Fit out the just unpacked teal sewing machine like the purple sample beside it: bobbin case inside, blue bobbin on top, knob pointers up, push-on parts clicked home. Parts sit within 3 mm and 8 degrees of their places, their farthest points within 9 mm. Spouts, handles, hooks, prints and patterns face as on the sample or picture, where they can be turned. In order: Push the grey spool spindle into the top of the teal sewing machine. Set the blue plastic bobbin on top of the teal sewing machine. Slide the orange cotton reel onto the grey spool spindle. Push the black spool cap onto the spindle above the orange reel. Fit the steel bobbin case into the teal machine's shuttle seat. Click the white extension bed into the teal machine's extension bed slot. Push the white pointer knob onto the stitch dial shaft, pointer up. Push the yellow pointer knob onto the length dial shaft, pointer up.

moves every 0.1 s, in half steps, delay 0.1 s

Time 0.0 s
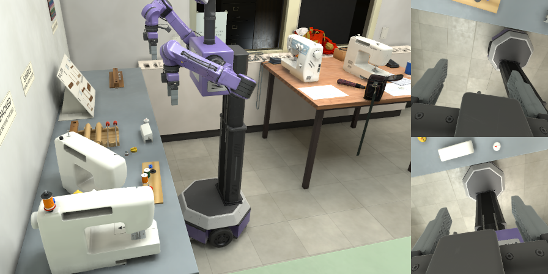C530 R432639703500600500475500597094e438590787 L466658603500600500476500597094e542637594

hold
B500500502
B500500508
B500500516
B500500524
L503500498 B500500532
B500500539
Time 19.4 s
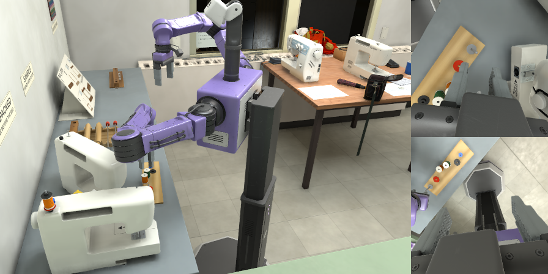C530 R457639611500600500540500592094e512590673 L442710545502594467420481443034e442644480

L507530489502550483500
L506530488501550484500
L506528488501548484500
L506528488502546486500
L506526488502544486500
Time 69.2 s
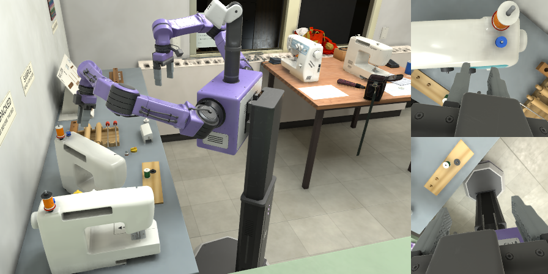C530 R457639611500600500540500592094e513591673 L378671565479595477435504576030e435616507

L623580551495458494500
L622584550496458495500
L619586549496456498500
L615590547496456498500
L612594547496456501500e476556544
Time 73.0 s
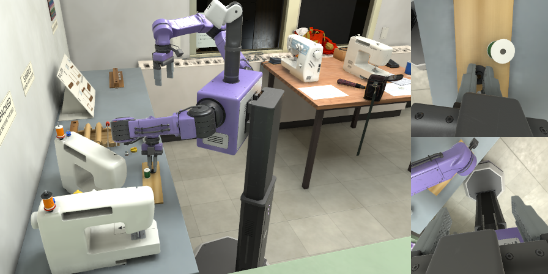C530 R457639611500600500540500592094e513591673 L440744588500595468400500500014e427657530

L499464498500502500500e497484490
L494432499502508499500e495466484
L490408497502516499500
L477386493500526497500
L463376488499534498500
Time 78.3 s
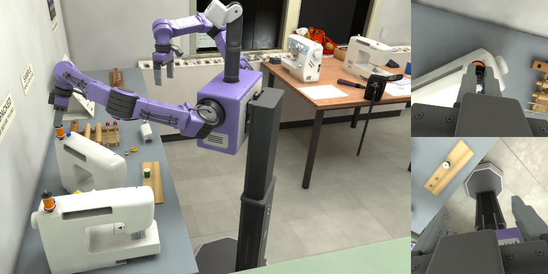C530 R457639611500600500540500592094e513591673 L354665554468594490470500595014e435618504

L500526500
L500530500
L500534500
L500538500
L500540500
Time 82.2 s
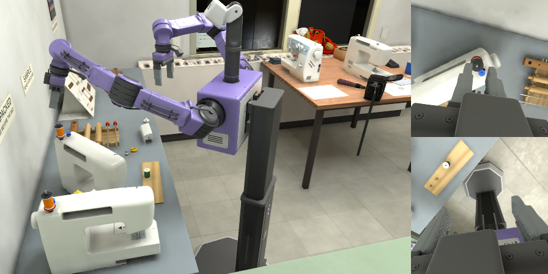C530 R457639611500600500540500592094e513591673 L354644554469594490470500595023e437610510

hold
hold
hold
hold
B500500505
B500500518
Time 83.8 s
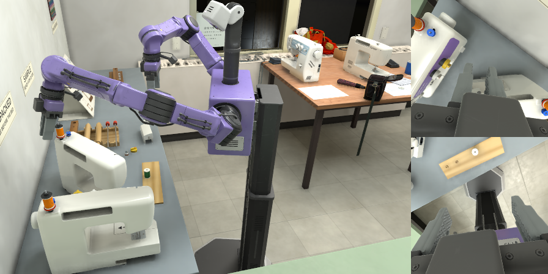C530 R449639578500600500504500600094e480591657 L375643488474594479438500578023e467609479

R499500506 L496500508
hold
hold
hold
hold
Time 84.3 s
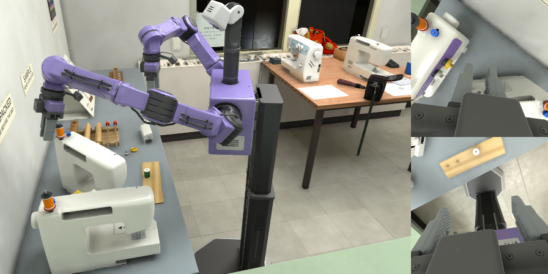C530 R449639578500600500503500600094e479591657 L375643488475594479437501578023e468609478

hold
hold
hold
R492514509 L508508517502498499540
R481530518500504503500 L517520532505494496540
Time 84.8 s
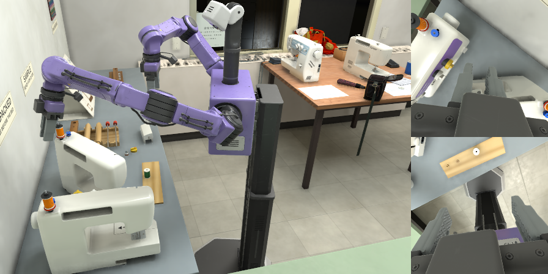C530 R449639578500600500503500600094e479591656 L375643488475594479437500578023e468609478

R463556534502508506500 L533540558509490495540
R450578549503512510460 L545556581512486493538
R438596561504516515460 L557570600515484491500
R433606567505518516460 L563578611517482489500
R431612571505520516476 L567586613520480490500
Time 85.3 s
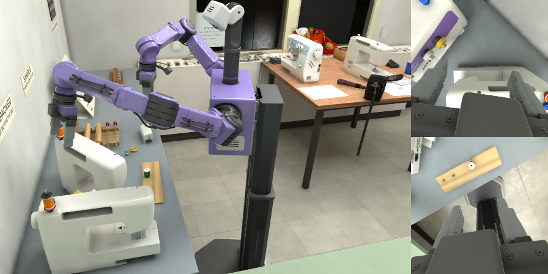C530 R441652586494600502510499599054e477595662 L383652501480597484431498572094e469611476

R431614571506522518500 L566590608520480490500
R431614571505522519500 L562590596518482491500
R432614573506524521500 L553588581515484491500
R432614573506524521500 L537582557512488493500
R434614574506524521500 L524572537508492494500
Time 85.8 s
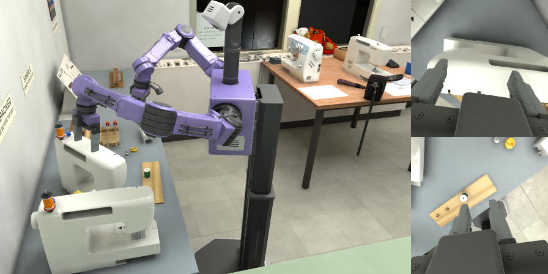C530 R427675600483598507525497597030e473603669 L394670521487599493422494563094e468616473

R434616574506524521500 L512558519
R436616575506522521500 L505544506
R439614575505522519500 L501528502
R441612574505522519500
R447606569505520516500
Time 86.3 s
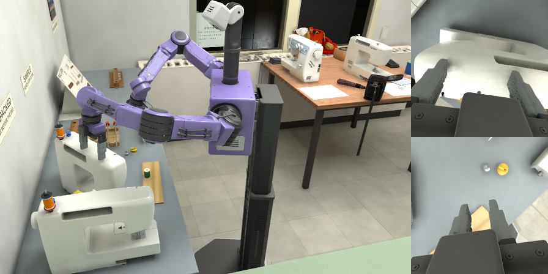C530 R414698615472595514541498591030e469612673 L396680524489599495421494561094e466621472

R453596560505516516500
R464578545504512512500
R475562532503510510500
R486548518 L502500499
R493536511
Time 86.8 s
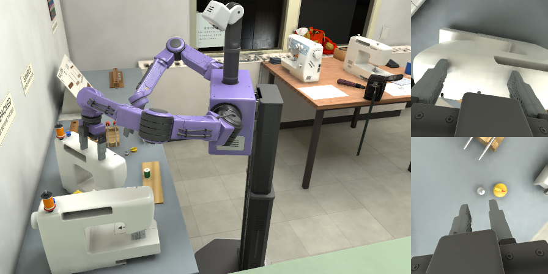C530 R406715625466592520550500587030e465620673 L396680524489599495421494561094e466621472

R498522504
hold
R500504500
L500500500
hold
hold
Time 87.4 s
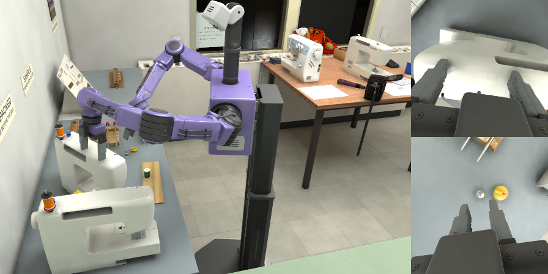C530 R406719626465591521551500586030e464623673 L397680524489599495421494561094e466621472

R500500500500506500500
R497502500501514502500
R493506501504526502500
R488510501504534502500
R487512500504542502500
R486512501504546502500
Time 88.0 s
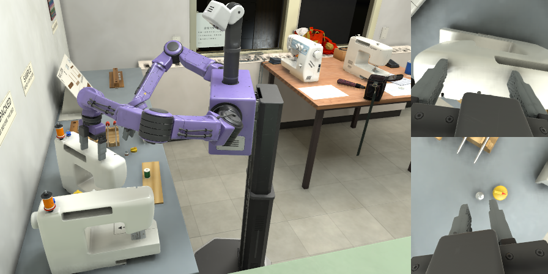C530 R405720626467591526560499580030e462623670 L397680524489599495421494561094e466621472

R488512501505550504500
R488514501505550504500
R491514502505550504500
R488514501505550504500
R491514502507550502500
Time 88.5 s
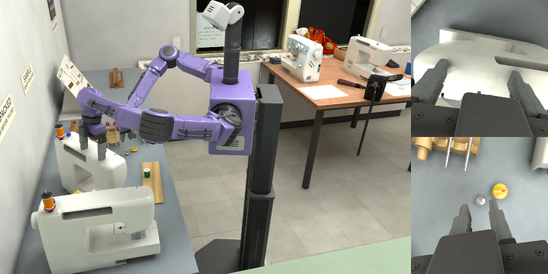C530 R402723626476589538583498556030e457627661 L397680524489599495421494561094e466621472

R491514502507550502500
R493514501504550502500
R493514501504550502500
R494516502505550504500
R494518502505548504500
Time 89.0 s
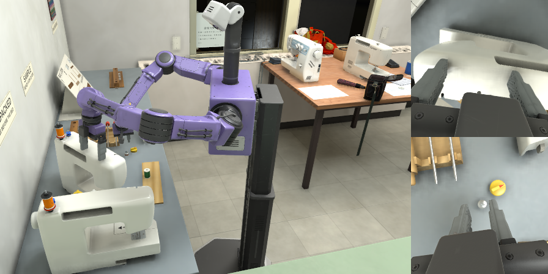C530 R401725627490587547597498524030e454632653 L397680524489599495421494561094e466621472

R497518502505548504500
R498520501504544502500
R500520503504538502500
R501522504504530502500
R502524506
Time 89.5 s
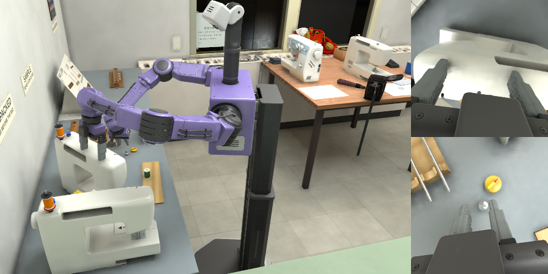C530 R400729627505586551600499492030e452639646 L397680524489599495421494561094e466621472

R502524506501510502500
R502518506
hold
hold
hold
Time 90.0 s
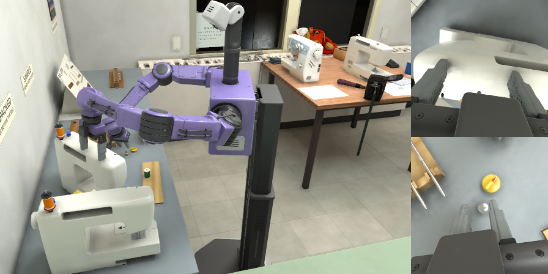C530 R400733628508585552599500484030e451642645 L397680524489599495421494561094e466621472

R500500500
hold
R501504502500496500500
R506512501500490500500
R506524505499486498500
R507538509499486498500
R504544512
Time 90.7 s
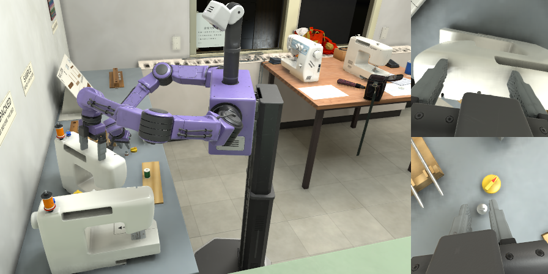C530 R401736629506585552599500489030e451643645 L397680524489599495421494561094e466621472

R504542512
R501530507
R501518504
R500508503
hold
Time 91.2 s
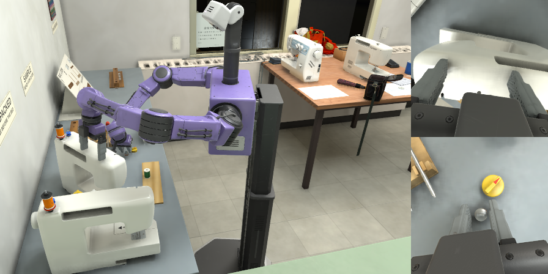C530 R401742630505585552600499491030e451647646 L397680524489599495421494561094e466621472

hold
R500500500500500500476
hold
hold
hold
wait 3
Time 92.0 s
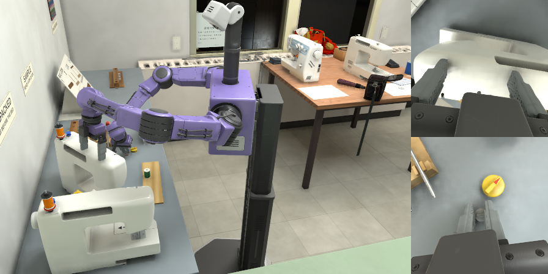C530 R401742630505585552600500491009e451647646 L397680524489599495421494561094e466621472

hold
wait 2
R501486502
R500468500
R503456490494502505500
R506454475486504508500
